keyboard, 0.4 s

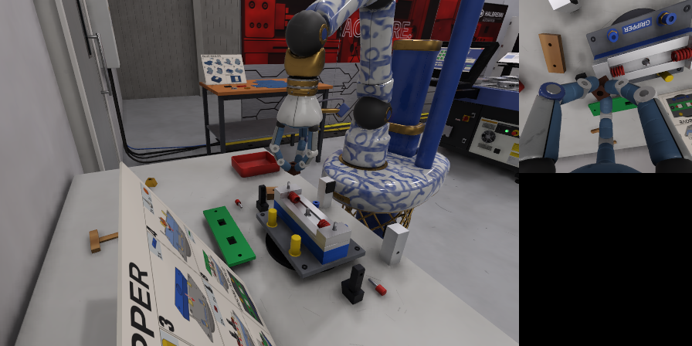R 83 239 542, 0 100 0, -37 0 -93, 14, tips 0 -18 146, 6 4 145, -16 10 146. Base. Camera 394, 1 44 90, 100 -2 0

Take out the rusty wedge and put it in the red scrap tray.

> a25 r2 w84 q13 x13
